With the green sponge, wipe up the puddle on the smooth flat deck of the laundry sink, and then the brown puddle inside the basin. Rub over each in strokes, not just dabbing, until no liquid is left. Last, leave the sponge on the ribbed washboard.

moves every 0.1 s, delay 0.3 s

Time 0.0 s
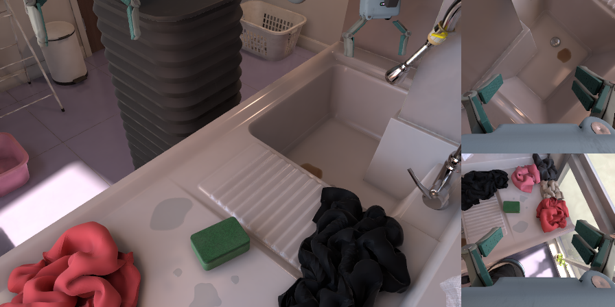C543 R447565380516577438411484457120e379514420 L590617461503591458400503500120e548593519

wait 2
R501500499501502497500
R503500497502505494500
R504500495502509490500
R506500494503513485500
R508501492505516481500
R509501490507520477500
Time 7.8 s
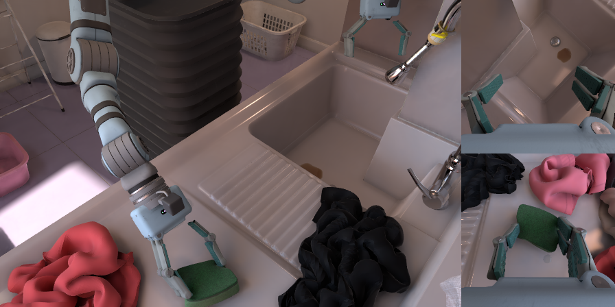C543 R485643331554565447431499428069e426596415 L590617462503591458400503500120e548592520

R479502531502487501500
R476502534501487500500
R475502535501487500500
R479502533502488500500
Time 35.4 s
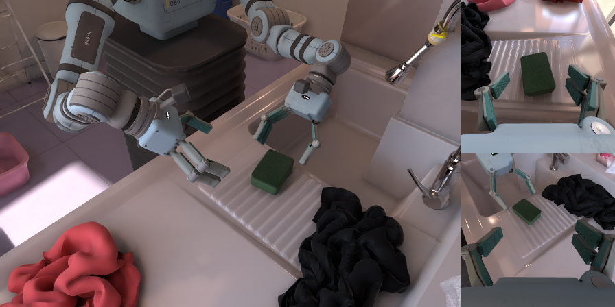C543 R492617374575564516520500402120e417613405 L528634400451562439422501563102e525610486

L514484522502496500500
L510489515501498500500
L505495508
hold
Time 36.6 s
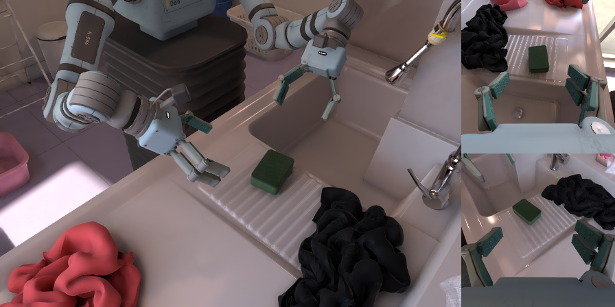C543 R492617374575564516520500402120e417613405 L538622415458564436417500555102e529615491

hold
hold
hold
hold
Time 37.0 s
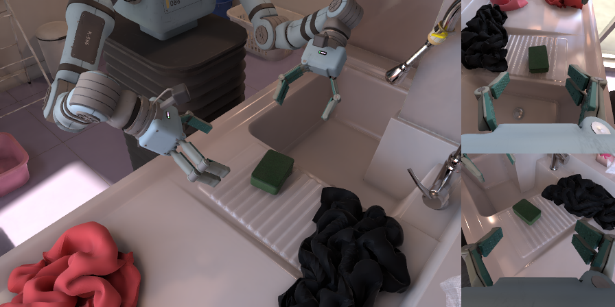C543 R492617374575564516520500402120e417613405 L538622415458564436417500555102e529615491

hold
hold
hold
hold
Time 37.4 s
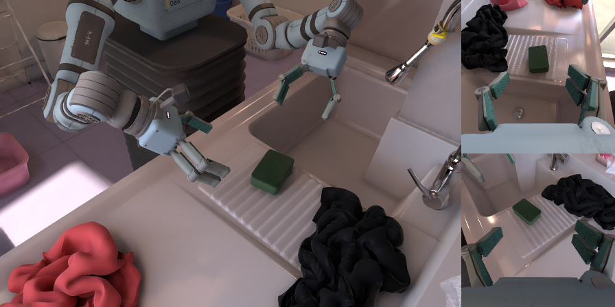C543 R492617374575564516520500402120e417613405 L538622415458564436417500555102e529615491

done
